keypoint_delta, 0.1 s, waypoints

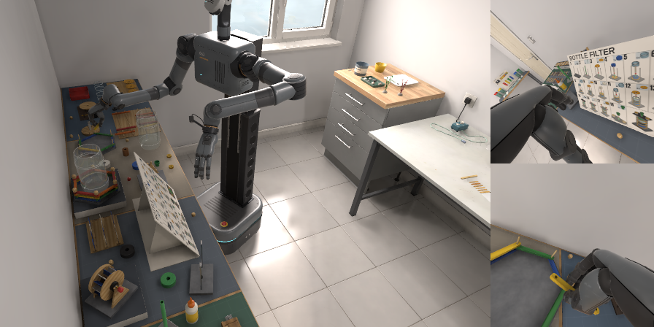R -761 1049 1676, -1 100 0, -100 -1 5, 4, tips 17 36 123, 24 57 125, 6 56 124, -14 43 56. L -121 871 1113, 1 100 0, 16 0 99, 96, tips 17 13 122, 29 -106 123, 6 -107 125, -18 -107 121. Base. Camera 1143, 3 61 80, 100 -6 0

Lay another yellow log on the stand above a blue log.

R460500490494500494506500506t505534483i498481491m500484492r500500500 L500500500 B500500500
